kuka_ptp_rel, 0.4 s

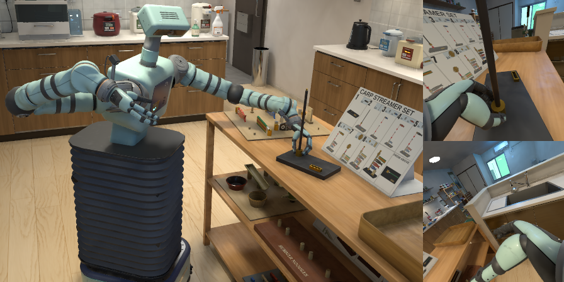R joints -65 53 100 131 128 -56 99, 296 -478 343, 72 57 -39, 53 -82 -21, 81, tips 13 -10 103, 18 89 104, 3 90 105. L joints 68 40 -43 71 88 -56 51, 679 88 36, -9 -58 -81, -99 13 2, 19, tips 14 -24 105, 20 -56 105, 6 -55 105. Torso joints 166. Base. Camera 748 -1523 732, -24 89 -39, 96 27 3

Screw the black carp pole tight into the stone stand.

R: PTP_REL {A1 0.00, A2 -0.20, A3 0.17, A4 0.16, A5 0.13, A6 -0.07, A7 0.01}
L: PTP_REL {A1 9.75, A2 -10.50, A3 6.76, A4 -31.52, A5 27.36, A6 -22.40, A7 -38.72}
L: GRIP(5.0)
L: SET_thumb({thumb_x 0.7, thumb_y 13.9, thumb_z 5.2})
L: SET_index({index_x 1.4, index_y -6.6, index_z 1.5})
L: SET_middle({middle_x 0.5, middle_y -6.2, middle_z 2.0})
